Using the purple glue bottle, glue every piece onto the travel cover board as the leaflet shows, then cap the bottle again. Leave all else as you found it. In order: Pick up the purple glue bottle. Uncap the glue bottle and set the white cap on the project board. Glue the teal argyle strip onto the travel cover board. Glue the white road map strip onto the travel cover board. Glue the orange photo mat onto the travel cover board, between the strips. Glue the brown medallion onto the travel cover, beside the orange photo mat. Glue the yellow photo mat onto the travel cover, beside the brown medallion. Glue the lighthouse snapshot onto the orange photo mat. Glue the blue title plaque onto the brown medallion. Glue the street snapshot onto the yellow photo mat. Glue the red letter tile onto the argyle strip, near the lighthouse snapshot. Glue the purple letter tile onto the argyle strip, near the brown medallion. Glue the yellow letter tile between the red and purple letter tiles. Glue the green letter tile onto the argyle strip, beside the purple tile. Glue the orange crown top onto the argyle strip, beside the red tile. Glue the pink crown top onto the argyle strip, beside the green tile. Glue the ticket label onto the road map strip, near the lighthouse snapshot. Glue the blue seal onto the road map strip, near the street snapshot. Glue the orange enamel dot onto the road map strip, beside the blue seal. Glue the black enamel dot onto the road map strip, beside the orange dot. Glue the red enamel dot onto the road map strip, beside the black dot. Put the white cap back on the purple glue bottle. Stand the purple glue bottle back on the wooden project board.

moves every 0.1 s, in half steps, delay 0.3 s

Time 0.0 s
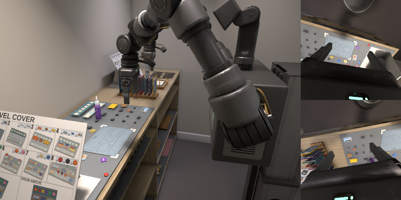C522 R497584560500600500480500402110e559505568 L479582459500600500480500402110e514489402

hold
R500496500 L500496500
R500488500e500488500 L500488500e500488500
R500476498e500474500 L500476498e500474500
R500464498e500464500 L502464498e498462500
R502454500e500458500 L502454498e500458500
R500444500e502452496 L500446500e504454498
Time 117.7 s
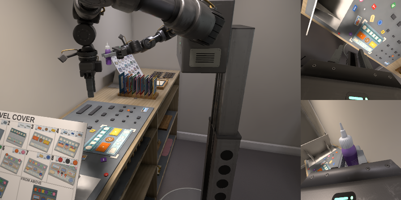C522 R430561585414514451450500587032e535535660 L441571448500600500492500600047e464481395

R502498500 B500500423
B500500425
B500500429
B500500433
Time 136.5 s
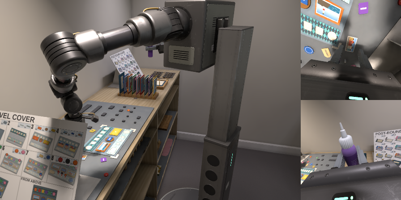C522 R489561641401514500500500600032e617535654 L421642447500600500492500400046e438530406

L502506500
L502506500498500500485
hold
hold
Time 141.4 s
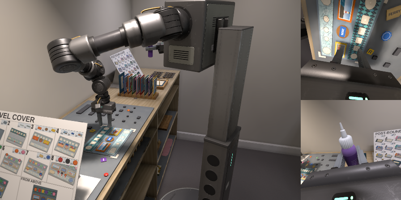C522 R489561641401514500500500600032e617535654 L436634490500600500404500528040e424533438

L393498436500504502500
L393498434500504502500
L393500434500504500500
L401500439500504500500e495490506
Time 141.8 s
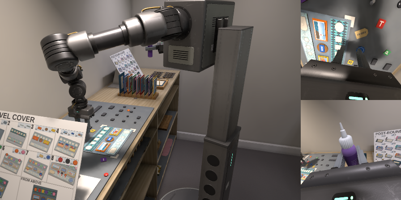C522 R488561641401514500500500600032e617535654 L413634476501600500405500531037e426529428

L437500462
L479498488500502502500
L500498500
hold
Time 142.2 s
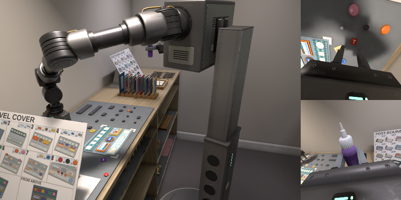C522 R488561641401514500500500600032e617535654 L393634464501600501406501533037e426527427

hold
hold
L498544500
L500580500498500502500
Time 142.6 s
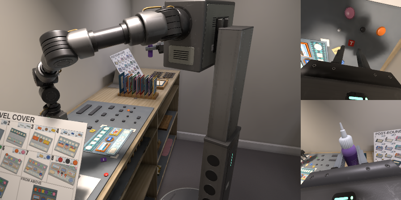C522 R489561641401514500500500600032e617535654 L393633464500600501406500534037e426527427

L502572500
L500540500
L500516500
L502508498
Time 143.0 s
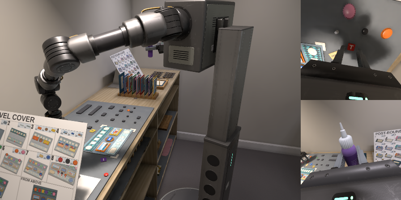C522 R488561641401514500500500600032e617535654 L393645464500600499406500534037e426534432

hold
hold
L500502500500500500484
hold
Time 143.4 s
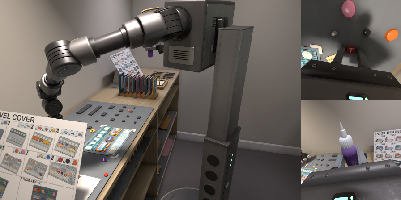C522 R489561641401514500500500600032e617535654 L393647464499600500406500534037e426536433

hold
hold
hold
L500502500500500500496
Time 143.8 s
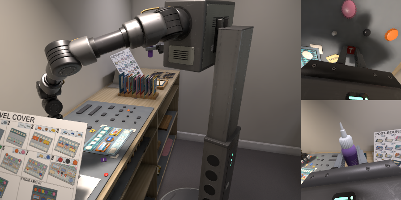C522 R488561641401514500500500600032e617535654 L393647464500600500406500534023e426536433

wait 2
L508460503
L518424506500504500500
L530432507500530500500
L543466510500558498500e502468480
L553490515500572498500e501480490
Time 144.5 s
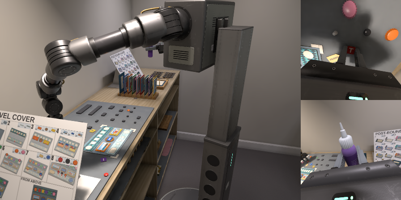C522 R488561641401514500500500600032e617535654 L394642465499600500406499534023e426531429

L559498519500574500500e503488488
L563500518500574500500e503494490
L565498518500574500500e500494496
L567498516500574500500
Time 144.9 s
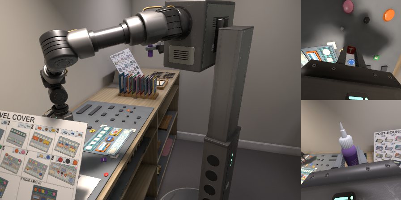C522 R489561641401514500500500600032e617535654 L404635467500600500428500570023e427526425

L567500518500576498500
L561502517500576498500
L555506515500570498500
L545522512500554500500
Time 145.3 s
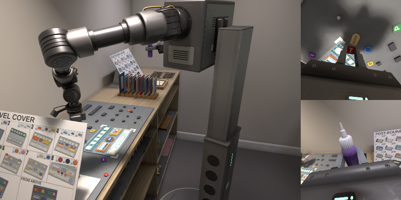C522 R488561641401514500500500600032e617535654 L418635471499600500476500597023e427526425

L533536509500534500500
L520526506500516500500
L508508501
L502500500502500500500
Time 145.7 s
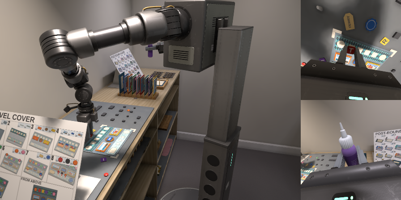C522 R488561641401514500500500600032e617535654 L428638474500600500521500598023e426529428

hold
hold
L496514498498500500500
L492526497e497510516
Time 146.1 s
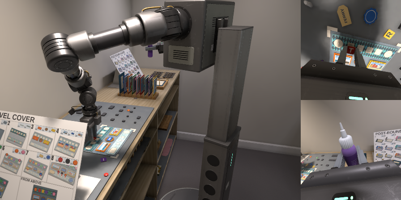C522 R488561641401514500500500600032e617535654 L430641474500600501526500597023e426530428

L494526497e497508514
L498516500
L502510498
L502504500500500500510
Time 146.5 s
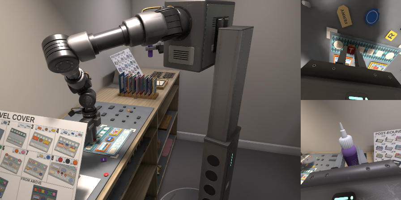C522 R488561641401514500500500600032e617535654 L429644474500600500526500597023e426531430

L500500500500500500507
hold
hold
hold
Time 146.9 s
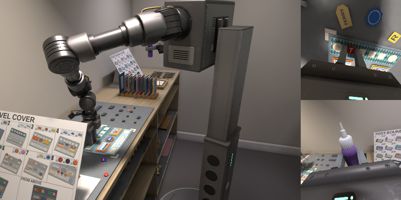C522 R488561641401514500500500600032e617535654 L429646474500600500526500597029e426532430

hold
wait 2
L505462494
L509426487500506500500
L521434468500528500500
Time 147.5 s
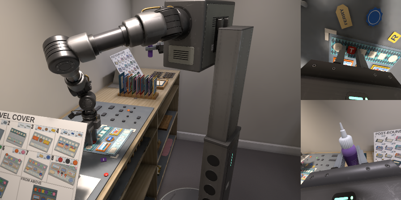C522 R488561641401514500500500600032e617535654 L429646474500600500526500597030e426532430

L532466451500552500503
L542488435500568500500
L544498430500570498506
L547500424500570500500
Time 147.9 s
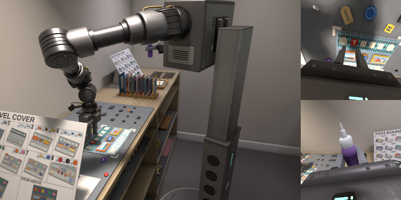C522 R488561641401514500500500600032e617535654 L433634468500600500544500590030e428525420

L547500426500572500500
L549500426500572500500e555494426
L544500432500566500500
L528500454500542500500
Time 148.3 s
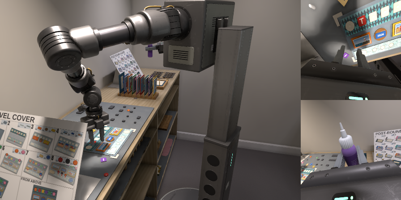C522 R488561641401514500500500600032e617535654 L443634452500600500583500555036e437523406

L509500485500516500500
hold
hold
hold
